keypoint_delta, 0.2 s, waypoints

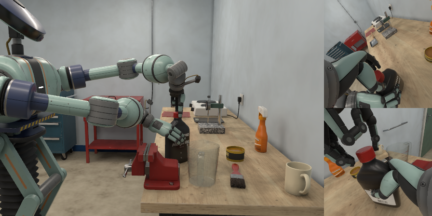R 70 324 1157, 61 65 45, 59 0 -80, 50, tips 15 18 124, 21 83 126, 4 83 125, -12 83 121. L 77 218 1154, 0 100 1, -2 1 -100, 50, tips 17 -14 124, 24 -78 125, 6 -81 125, -11 -42 60. Camera 439, 0 16 99, 100 0 0

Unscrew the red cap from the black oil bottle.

R502503500508502488490502512t500537488i499488499m501482496r500492499 L501501500500500495500500504t498501500i500498500m501501500r501501504
